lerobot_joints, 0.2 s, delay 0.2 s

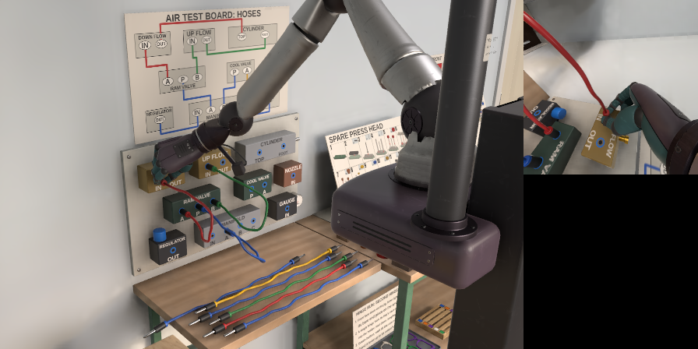R joints 14 55 32 100 -54 -18 -52, 634 196 1151, 72 1 -70, -1 100 0, 2, tips 19 35 124, 16 57 125, 7 45 63, -10 43 56, -22 41 51. Torso joints 965. Base. Camera -405 790 1604, 71 -62 -35, -66 -75 0
{"j1.pos": 14.0, "j2.pos": 55.2, "j3.pos": 32.1, "j4.pos": 99.8, "j5.pos": -54.3, "j6.pos": -18.1, "j7.pos": -52.1, "grip.pos": 2, "thumb_x.pos": 18.6, "thumb_y.pos": 34.8, "thumb_z.pos": 124.3, "index_x.pos": 16.1, "index_y.pos": 57.4, "index_z.pos": 124.9, "middle_x.pos": 6.9, "middle_y.pos": 45.3, "middle_z.pos": 62.6, "ring_x.pos": -10.4, "ring_y.pos": 43.1, "ring_z.pos": 55.5, "little_x.pos": -21.9, "little_y.pos": 41.4, "little_z.pos": 51.0, "t1.pos": 964.9, "forward.pos": 0.0, "left.pos": 0.0, "turn_left.pos": 0.0}

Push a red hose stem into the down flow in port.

{"j1.pos": 13.5, "j2.pos": 54.1, "j3.pos": 31.1, "j4.pos": 100.8, "j5.pos": -52.6, "j6.pos": -19.3, "j7.pos": -53.1, "grip.pos": 7, "thumb_x.pos": 18.9, "thumb_y.pos": 30.3, "thumb_z.pos": 124.0, "index_x.pos": 15.7, "index_y.pos": 62.1, "index_z.pos": 125.1, "middle_x.pos": 6.8, "middle_y.pos": 44.7, "middle_z.pos": 62.8, "ring_x.pos": -10.2, "ring_y.pos": 42.6, "ring_z.pos": 55.6, "little_x.pos": -21.2, "little_y.pos": 41.0, "little_z.pos": 51.6, "t1.pos": 964.9, "forward.pos": 0.2, "left.pos": 0.0, "turn_left.pos": 0.0}
